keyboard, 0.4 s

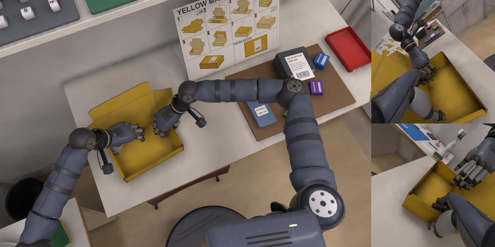R -56 1053 368, 6 100 3, -85 7 -52, 20, tips 15 32 123, 21 67 125, 4 68 125, -13 67 121, -28 65 109. L -191 984 289, -2 100 -1, -83 -2 -55, 83, tips 15 2 125, 21 -96 126, 4 -96 125, -13 -97 122, -28 -97 106. Base. Camera 1945, 0 94 35, 100 0 0

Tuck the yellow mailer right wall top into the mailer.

R> d1 r1 s2 x15 L> x1
